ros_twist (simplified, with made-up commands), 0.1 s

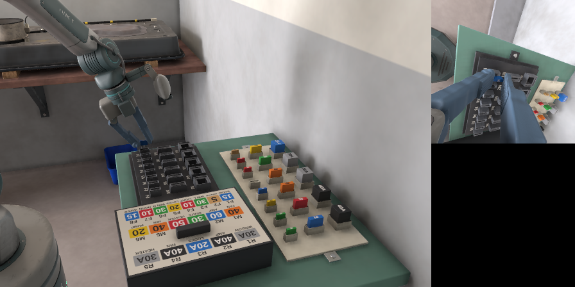R 363 292 871, 36 7 -93, 91 16 37, 18. Base. Camera 450 -644 1336, 10 88 -46, 99 -11 0

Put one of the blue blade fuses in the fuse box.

twist: {linear: {x: -0.002, y: -0.007, z: -0.010}, angular: {x: -0.01, y: 0.02, z: 0.02}}
gripper: {position: 0.000}
cmd_vel: {linear: {x: 0.000, y: 0.000}, angular: {z: 0.00}}
